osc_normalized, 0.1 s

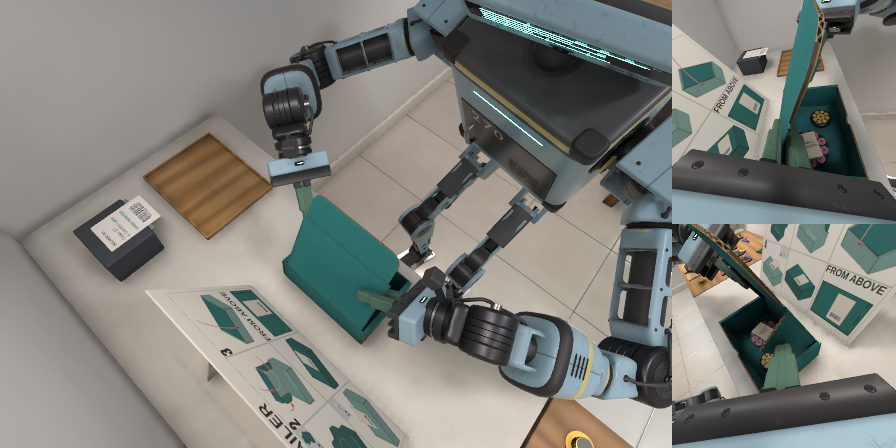R 570 -97 143, 28 74 -61, 94 -35 1, 0. L 580 88 150, 33 -82 -46, -91 -14 -40, 8. Base. Camera 800 224 811, -34 -36 -87, -79 61 6

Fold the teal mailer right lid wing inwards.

[-0.028, -0.007, -0.030, 0.000, 0.000, 0.000, 1.00, -0.031, -0.007, -0.020, 0.020, -0.109, -0.003, 0.91, 0.000, 0.000, 0.000]
